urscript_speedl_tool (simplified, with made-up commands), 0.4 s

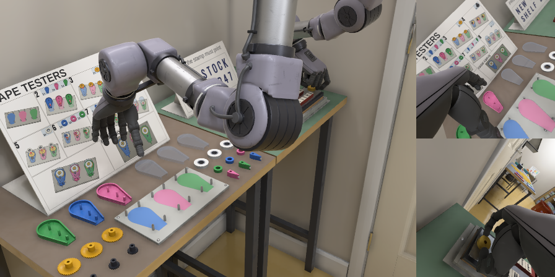R 321 662 1411, -3 100 1, 82 3 -57, 12, tips 15 27 108, 22 63 110, 5 45 62, -12 43 56, -28 40 51. L -185 541 892, 13 98 -14, 54 -19 -82, 96, tips 15 12 123, 26 -105 124, 5 -106 125, -16 -106 122, -40 -102 103. Base. Camera 708, -1 51 86, 100 2 0

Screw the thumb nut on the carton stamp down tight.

right: speedl(in_tool([0.004, 0.004, -0.001, 0.11, -0.15, -1.94]), a=5)
right: rq_move(212)
right: set_thumb([0.001, -0.010, 0.000])
right: set_index([0.002, 0.010, 0.001])
right: set_middle([0.000, 0.000, 0.000])
right: set_ring([0.000, -0.004, 0.000])
right: set_little([0.000, 0.000, 0.000])
left: speedl(in_tool([0.000, 0.000, 0.000, 0.00, 0.00, 0.00]), a=5)
left: rq_move(0)
left: set_thumb([0.000, 0.000, 0.000])
left: set_index([0.000, 0.000, 0.000])
left: set_middle([0.000, 0.000, 0.000])
left: set_ring([0.000, 0.000, 0.000])
left: set_little([0.000, 0.000, 0.000])
set_base([0.000, 0.000, 0.000])
